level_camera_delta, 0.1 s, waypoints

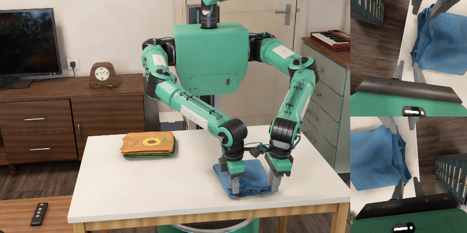R 170 756 1174, 7 99 10, 13 9 -99, 27. L 299 759 1182, -8 99 9, -14 -10 99, 27. Base. Camera 1586, -1 39 92, 100 3 0

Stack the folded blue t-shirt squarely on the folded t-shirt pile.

R500488502502500501503 L500488502498500499503 B500500500
